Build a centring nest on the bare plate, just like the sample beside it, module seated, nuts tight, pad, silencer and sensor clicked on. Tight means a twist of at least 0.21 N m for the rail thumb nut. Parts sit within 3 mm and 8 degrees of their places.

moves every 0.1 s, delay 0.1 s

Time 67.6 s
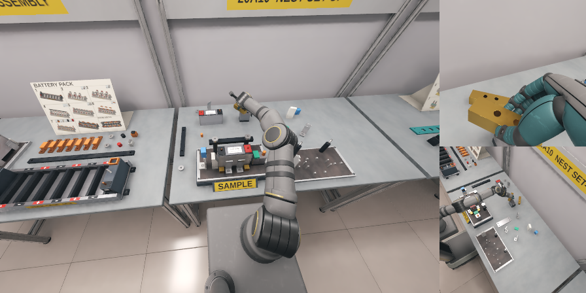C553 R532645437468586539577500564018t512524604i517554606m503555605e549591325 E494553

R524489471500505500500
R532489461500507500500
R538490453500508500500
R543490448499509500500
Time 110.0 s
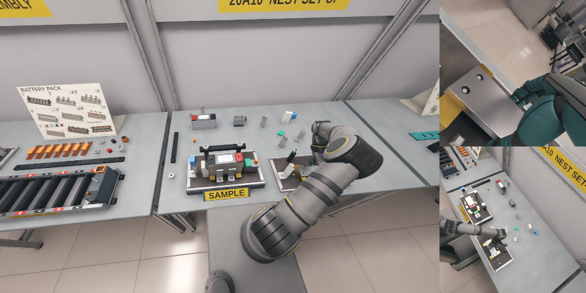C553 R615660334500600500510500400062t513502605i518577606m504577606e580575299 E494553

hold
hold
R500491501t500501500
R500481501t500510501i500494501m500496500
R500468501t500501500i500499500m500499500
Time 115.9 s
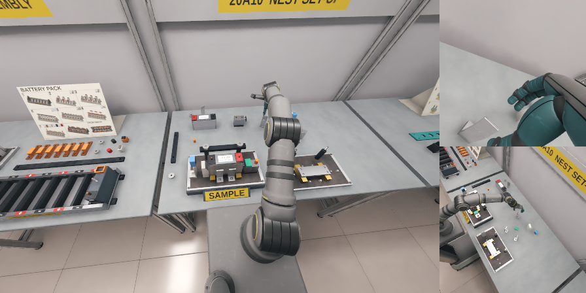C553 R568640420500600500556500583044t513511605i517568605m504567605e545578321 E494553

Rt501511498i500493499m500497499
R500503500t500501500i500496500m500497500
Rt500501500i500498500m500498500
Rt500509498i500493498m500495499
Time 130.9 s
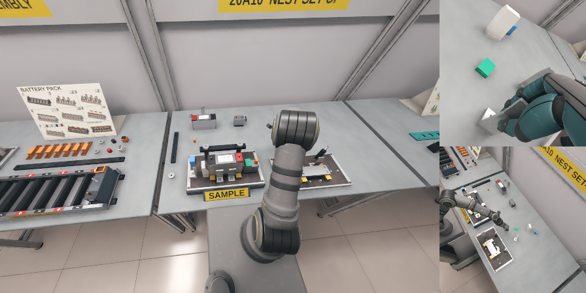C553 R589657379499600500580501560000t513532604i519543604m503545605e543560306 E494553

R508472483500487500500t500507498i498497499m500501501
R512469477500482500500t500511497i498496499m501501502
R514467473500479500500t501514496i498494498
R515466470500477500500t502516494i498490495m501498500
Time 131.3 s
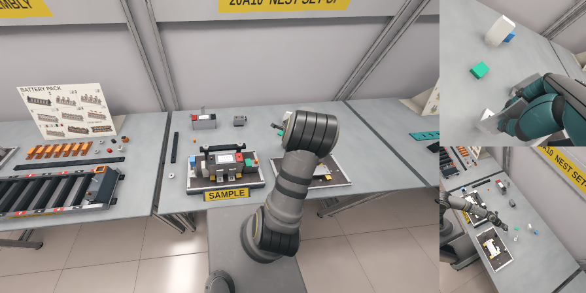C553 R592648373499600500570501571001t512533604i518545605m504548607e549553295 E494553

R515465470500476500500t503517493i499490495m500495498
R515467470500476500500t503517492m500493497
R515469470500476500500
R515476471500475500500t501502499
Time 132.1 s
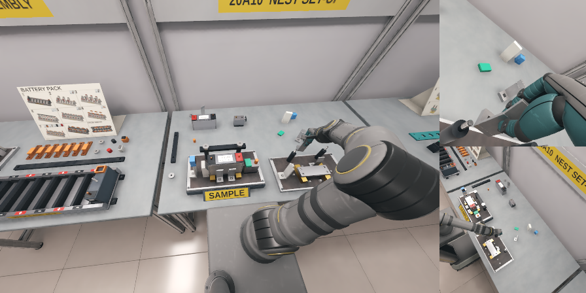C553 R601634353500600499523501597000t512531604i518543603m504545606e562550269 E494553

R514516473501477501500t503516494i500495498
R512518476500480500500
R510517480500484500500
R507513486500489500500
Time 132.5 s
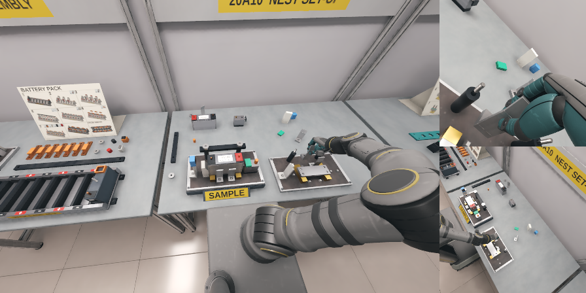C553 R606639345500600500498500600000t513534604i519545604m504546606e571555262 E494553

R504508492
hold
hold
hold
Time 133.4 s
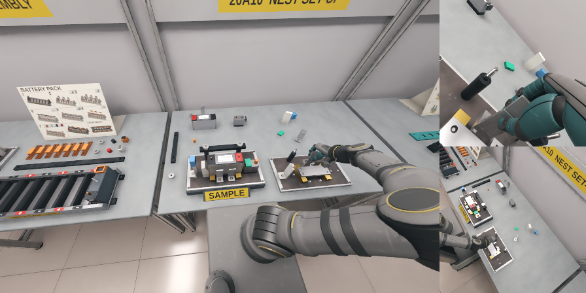C553 R607643342502600508492492599000t513534604i519545605m504546606e576558255 E494553

R500510500
R499513501501500500500
R499513501
R500512500
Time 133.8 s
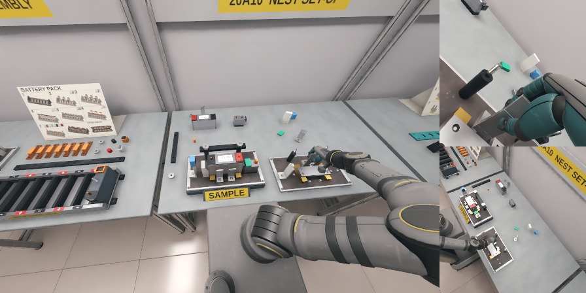C553 R607646341503599512493488599000t513534604i519545605m504546606e578561253 E494553

R500509499
R500508499
R500507499
R500507500
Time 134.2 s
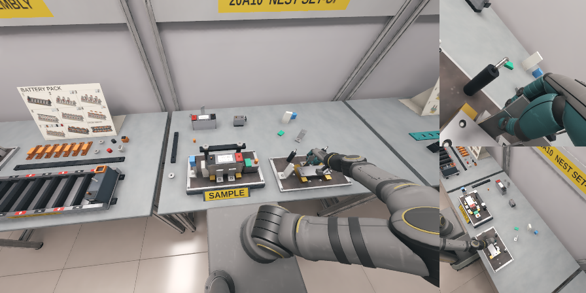C553 R607650341503599512493488599000t513534604i519545605m504546606e580562253 E494553

R500506500
R500506501
R500507501
R500508501
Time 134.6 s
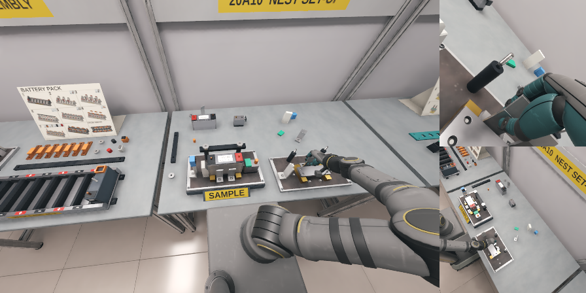C553 R607652341503599512493488599000t513534604i519545604m504546606e582564253 E494553

R500506500
hold
hold
hold
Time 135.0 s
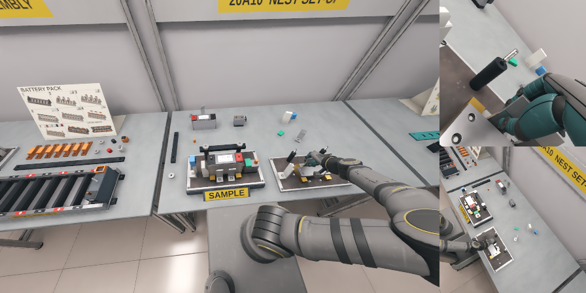C553 R607654341503599512493488599000t513534604i519545605m504546606e582565253 E494553

R499501501t500502500i499495498m500497499
Rt500501500i500498500m500499500
Rt500500499i500501500m500501500
Rt500500499i500502500m500502500
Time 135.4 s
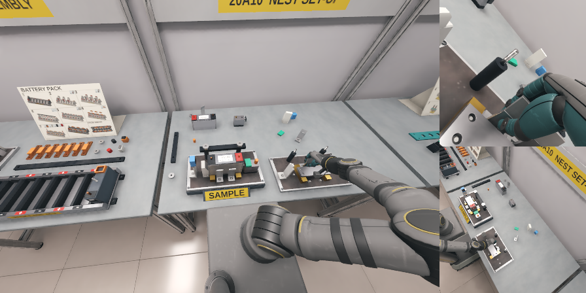C553 R607654341503599512493488599001t513532604i519546605m504546607e582565253 E494553

Rt500499500i500502500m500502500
Rt500498500i500503500m500503500
Rt500494500i500506500m500507499
Rt500488500i500512500m500512499
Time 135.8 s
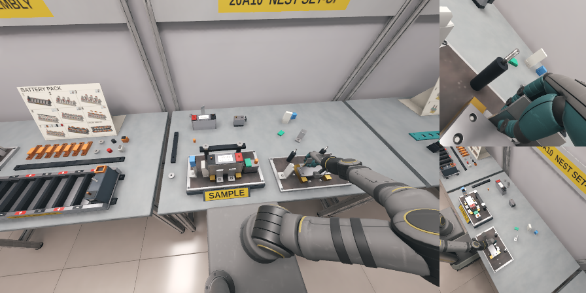C553 R607654341503599512493488599007t513530604i519549605m504550606e582565253 E494553

Rt500488500i499511500m500511499
hold
Rm499503500
Ri500502501
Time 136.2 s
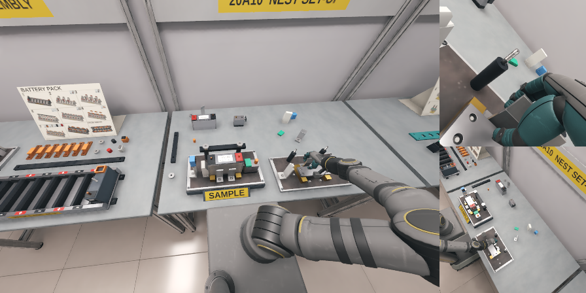C553 R607654341503599512493488599029t513519604i518560605m504561605e582565253 E494553

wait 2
R500490501t500500501i500499500
R500479501
R500464501
R501455502
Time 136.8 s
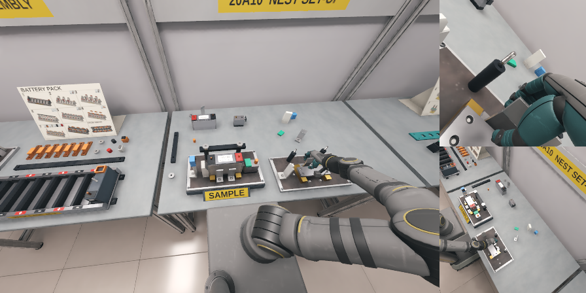C553 R607650341503599512493488599030t513518605i518561606m503561605e579562253 E494553

R502451510499504501500
R505454520499508501500
R507471535498513501500
R510489547497518501500
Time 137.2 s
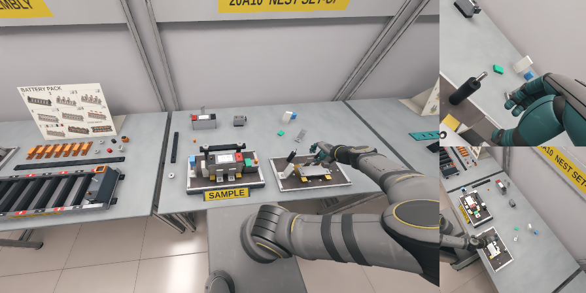C553 R608635344503599511498489599030t513518605i518560606m503561605e571555258 E494553

R512503554497521501500
R514508557497522501500
R514510558497523501500
R514512558497523501500
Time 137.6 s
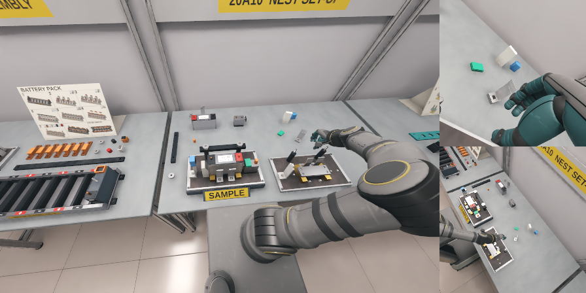C553 R612635361503600506521493597030t513518605i518560606m503561605e571555276 E494553

R514512558497523501500
R514513557497523501500
R514512555498522501500
R512512551498520501500
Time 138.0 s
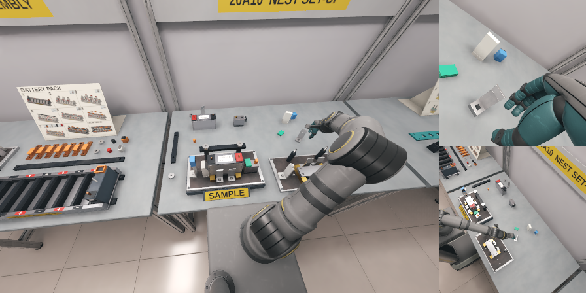C553 R617639379501600502546498589030t513518605i518560606m503561605e568562297 E494553

R510512543498517500500
R508511533498513500500
R505508520499509499500
R503505510
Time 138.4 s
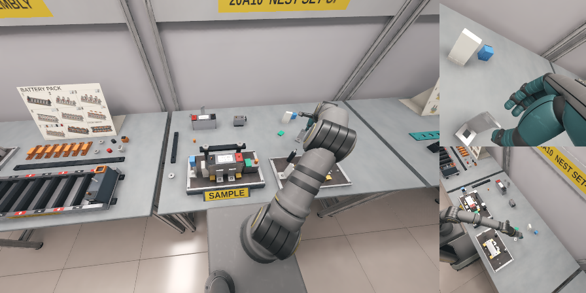C553 R620643393499600500561501579030t513518605i518560606m503561605e566572309 E494553

hold
hold
hold
hold
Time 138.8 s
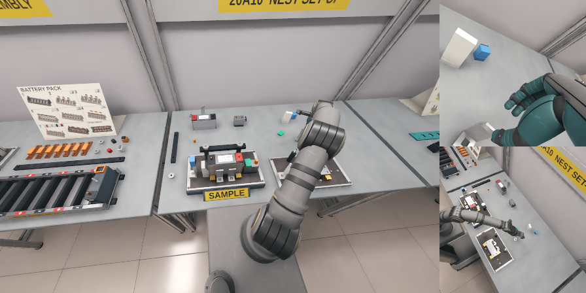C553 R621643395500600500564500577030t513518605i518560606m503561605e565573310 E494553

hold
R500505499
R500510498
R500518498
R500523499500500501500
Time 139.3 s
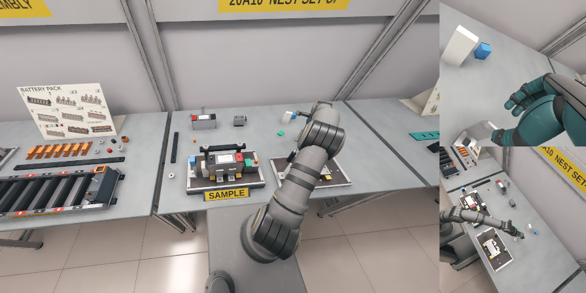C553 R621646394500600500564500577030t513518605i518560606m503561605e565573311 E494553

R500526500
R500527500
R500524500
R500519500
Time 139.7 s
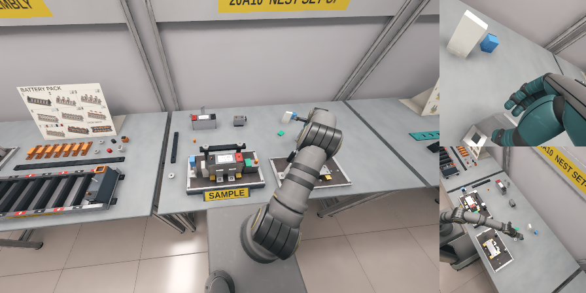C553 R621655394499600500564501577030t513518605i518560606m503561605e567577312 E494553

R500511500
R500505500
hold
hold
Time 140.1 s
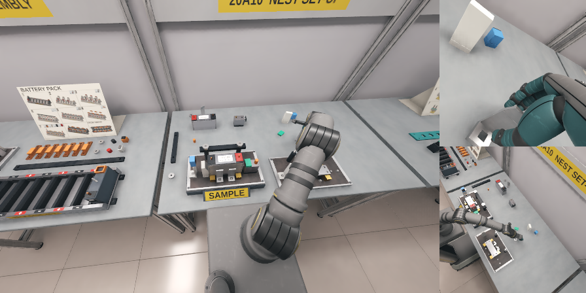C553 R621658394499600500564500577030t513518605i518560606m503561605e567578313 E494553

hold
Rt501510500i500495500m500495501
Rt501511500i501495501
Rt501511499i501495500m500495501
Rt501512499i500494500m500494501
Ri499492499m500494500
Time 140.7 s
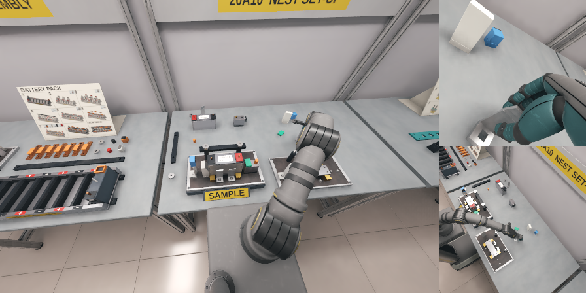C553 R621658394499600500564500577014t514529605i519555606m503556607e567578313 E494553

Rt501506499i499493499m500493499
Ri499492498m500493498
Rt500502499i499491497
Rt500504498i499490496m500495498
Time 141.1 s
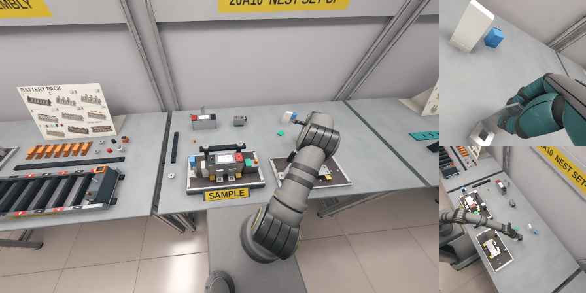C553 R621658394499600500564500577001t514534604i518548605m503548606e567578313 E494553

Rt499506497i499490496m501494498
Rt499508497i500490496m501493498
Rt500511496i500490496m501493498
Rt500515495i500490495
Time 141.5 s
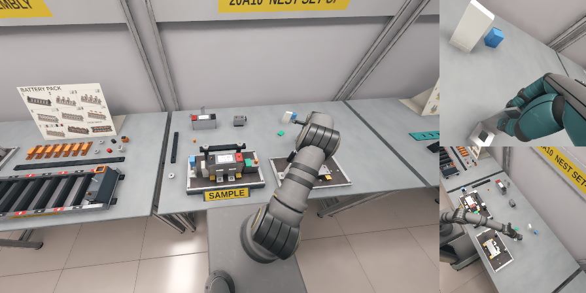C553 R621658394499600500564500577000t514532604i518544604m504545605e567578313 E494553

hold
R500495498500499500500
R500487493500497500500
R500477484500494500500
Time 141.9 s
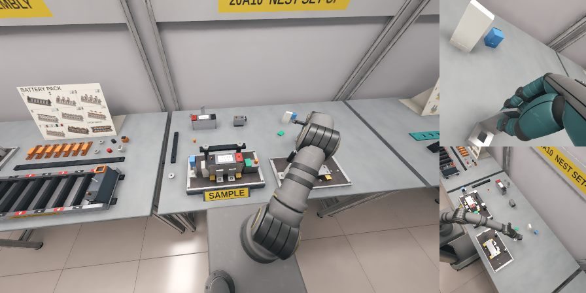C553 R621657394499600500563500578000t513532605i520543603m504545606e567577312 E494553

R501469472500490500500
R501464460500487500500
R501462451500484500500
R500461446500482500500
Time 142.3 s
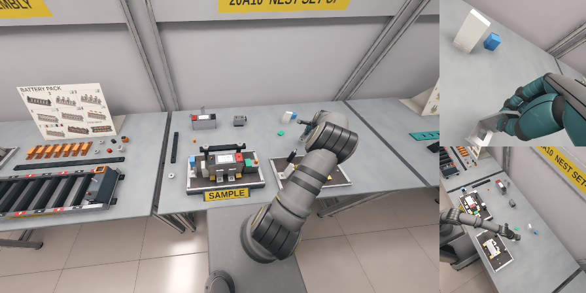C553 R621648384500600500554500584000t513532605i520543603m504545606e570566300 E494553

R500460443500481500500
R501460443500480500500
R501461442500480500500e500480443
R501465440500479500500
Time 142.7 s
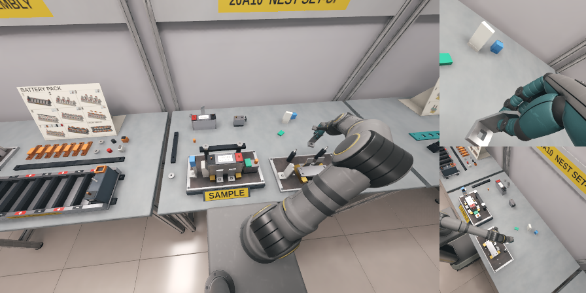C553 R622635366500600501535499593000t513532605i520543603m504545606e571557281 E494553

R501473437499478500500
R501485436499478501500
R500500436499478501500
R501516442500480501500
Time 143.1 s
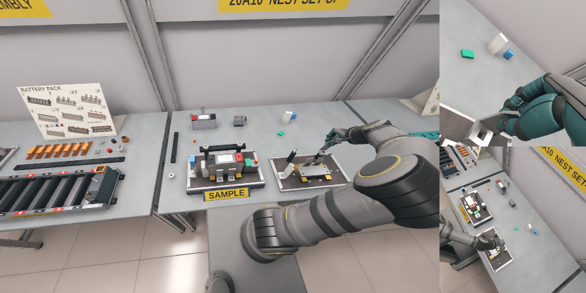C553 R622627346501600500512500599000t513532605i520543603m504545606e569553266 E494553

R501530451500483501500
R500537463500487501500
R500535474500491500500
R500526484500494500500
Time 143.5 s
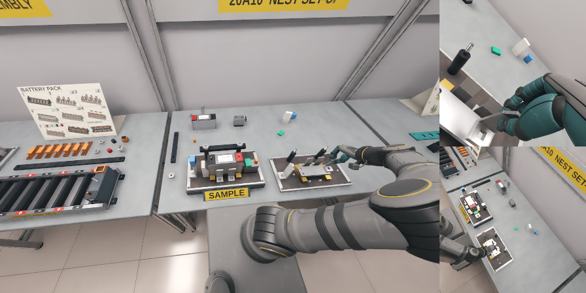C553 R622637330500600500494500600000t513532605i520543603m504545606e573556259 E494553

R500515492
hold
hold
hold
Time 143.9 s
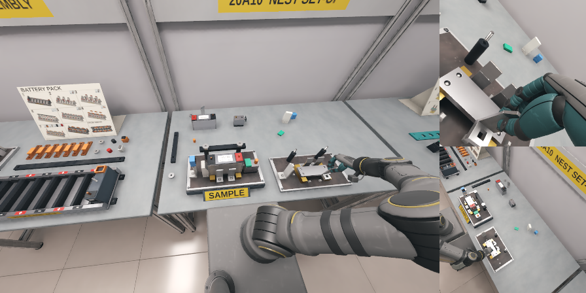C553 R623642327500600501490499599000t513532605i520543603m504545606e575557258 E494553

hold
R498502503496506497500
R498504506494511494500
R497509506494510494500
R498512504
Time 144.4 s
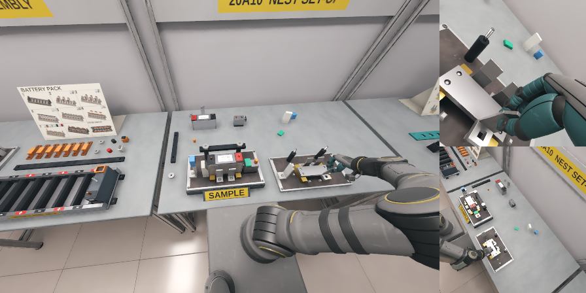C553 R622643327504600496497504600000t513532605i520543603m504545606e572555260 E494553

R499515501
R500516501
R500514501
R500510502
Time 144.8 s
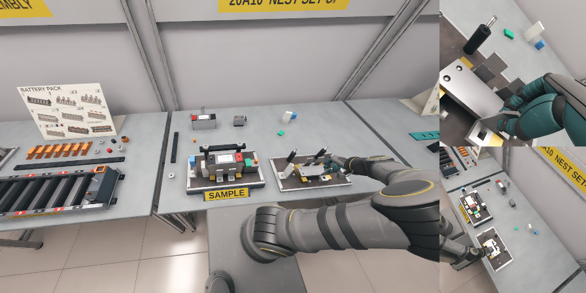C553 R622648328506600494500506600000t513532605i520543603m504545606e574557261 E494553

R500508502
R499507502
R500506501
R500506501
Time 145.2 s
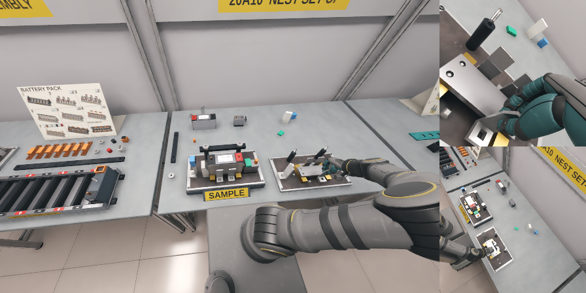C553 R622651328506600494500506600000t513532605i520543603m504545606e576558261 E494553

R500507501
R499508501
hold
R500503500
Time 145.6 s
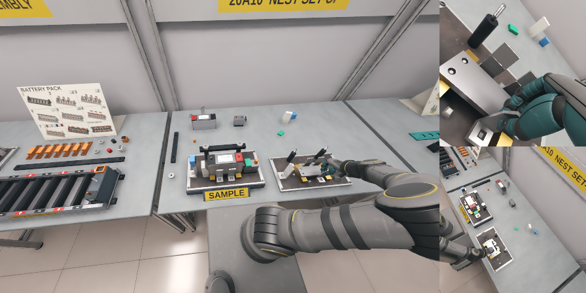C553 R622654328506600494500506600000t513532605i520543603m504545606e577559261 E494553

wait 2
Rt499504499i499499500m500501500
Rt500501500m499500500
Rt500499500i500501500m500501500
Rt500499500
Rt500498500i501501500m501501500
Rt500498500i501502500m500502500
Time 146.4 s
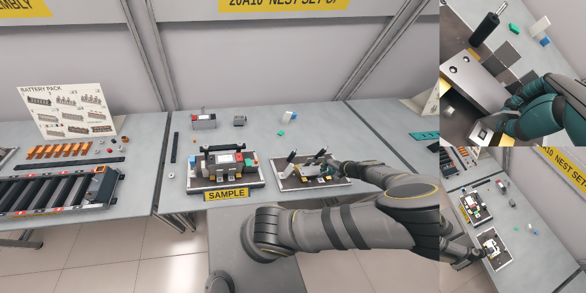C553 R622654328506600494500506600003t513530605i520545604m504547606e578559261 E494553

Rt500495499i501507500m500507499
R499500501t500490499i500514501m500512499
Rt500489499i499515501m500513499
Rt500492500i498509501
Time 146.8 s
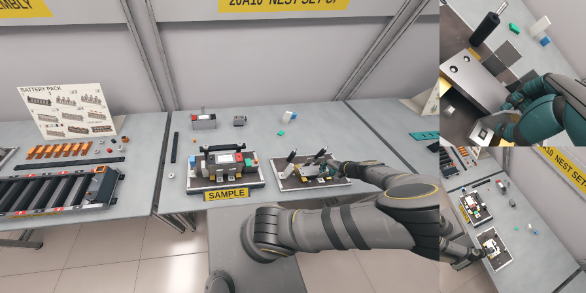C553 R622654328506600494500506600023t513522604i521557605m504557605e578559261 E494553

Ri497504500m499504500
Ri498501500
hold
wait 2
R500490501t500497500i500503501m500503500
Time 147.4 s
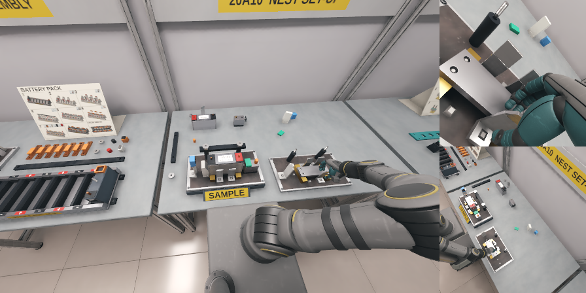C553 R622654328506600494500506600031t513518604i518560605m503561605e578559261 E494553

R500479501t500491500i500509501m500508500
R500463500t500489500i500511500m500510500
R498453502m500508500
R492448509500500501500
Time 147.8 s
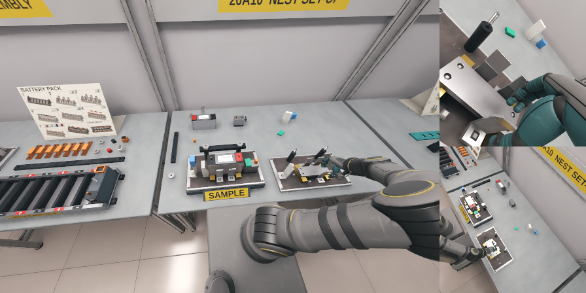C553 R622644328506600494500506600050t513508605i518571605m503570605e572555261 E494553

R483453519
R471469532501500502500
R462487542501499503500
R457500549501499504500
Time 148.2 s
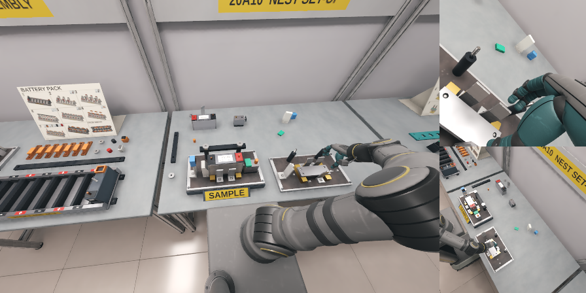C553 R614633337504600495500505600053t513507604i518572605m503572605e564550265 E494553

R455506551501499504500
R454508551501500504500
R453508551501500504500
R453508551501499503500
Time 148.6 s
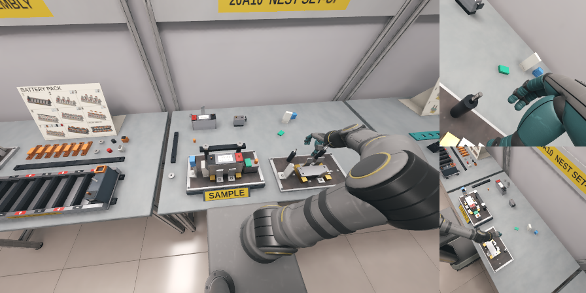C553 R599635353500600495499505600053t513507604i518572605m503572605e564551272 E494553

R454508552501499503500
R454508552501499503500
R454508551501499504500
R453508551502500504500
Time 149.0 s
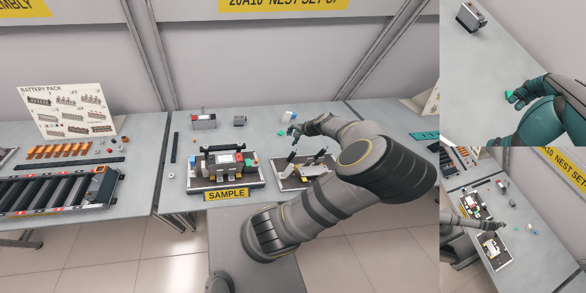C553 R584638370496600496498504600053t513507604i518572605m503572605e565553281 E494553

R453508551502500503500
R454508551502499503500
R454508551501499503500
R454508551501499503500
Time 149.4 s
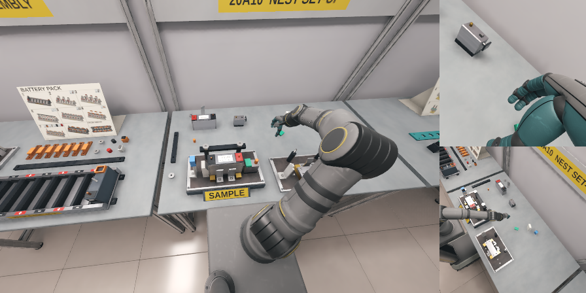C553 R569640387492600497497503600053t513507604i518572605m503572605e563558293 E494553

R453508551501500503500
R453508551501500503500
R454508551502499504500
R454508550502499504500
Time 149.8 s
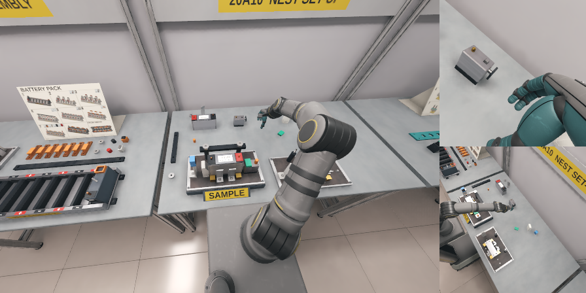C553 R553643404488599498496502600053t513507604i518572605m503572605e558565307 E494553

R455508550
R457508548501500503500
R460508545501500503500
R467509537
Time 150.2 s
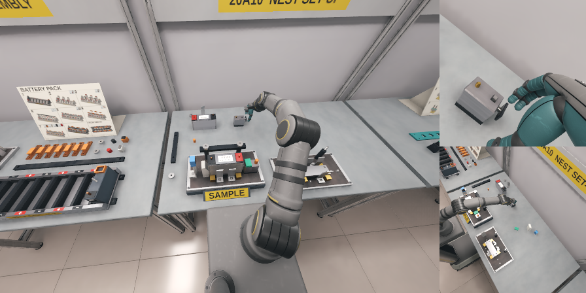C553 R538646419484599498496501600053t513507604i518572605m503572605e551577319 E494553

R474508528502500502500
R485506517
R493503508501500501500
hold
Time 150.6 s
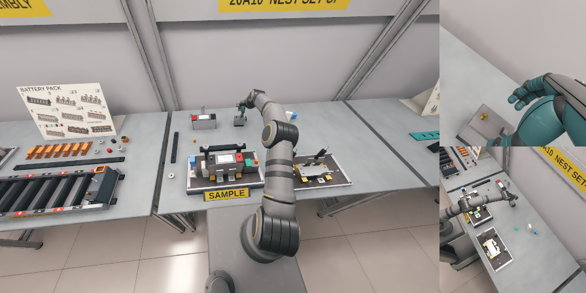C553 R531648427483599499496500600053t513507604i518572605m503572605e546586324 E494553

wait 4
R501499500
hold
R501499500
R501499500
hold
hold
R500505500
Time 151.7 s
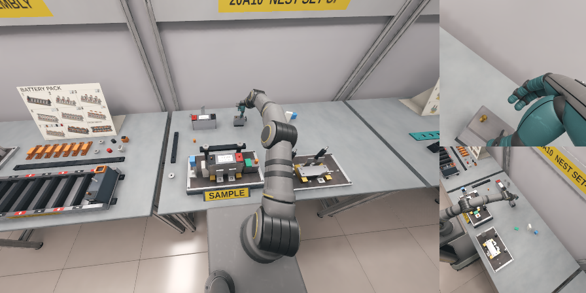C553 R532648427483598499496500600053t513507604i518572605m503572605e546586325 E494553

R499512499500499500500
R499522499
R499528499
R500528500
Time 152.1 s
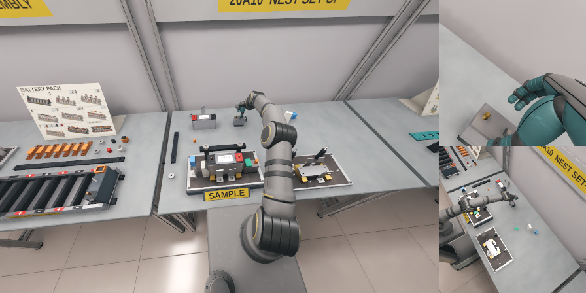C553 R531652427483598499495500600053t513507604i518572605m503572605e546588325 E494553

R500522500
R501514500
hold
hold
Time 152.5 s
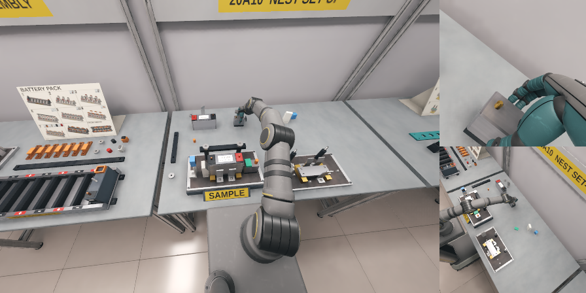C553 R531659427483598499495500600053t513507604i518572605m503572605e546591326 E494553

hold
hold
Rt500506500i500494500m500495500
hold
Ri500494500m500495500
